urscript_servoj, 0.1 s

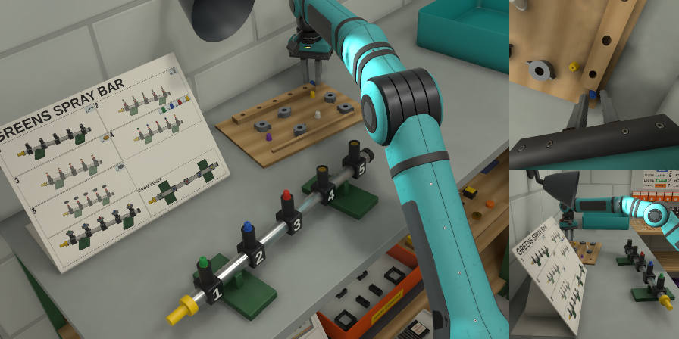R joints 17 43 51 0 85 35, 1014 -288 28, 0 0 -100, 78 62 0, 23. Base. Camera -133 446 782, 72 -33 -61, -49 -87 -10
servoj([0.2937, 0.7580, 0.8973, 0.0001, 1.4830, 0.6051])
rq_move(201)
set_base([0.000, 0.000, 0.0000])

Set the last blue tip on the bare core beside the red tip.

servoj([0.2938, 0.7599, 0.8951, 0.0008, 1.4849, 0.6050])
rq_move(234)
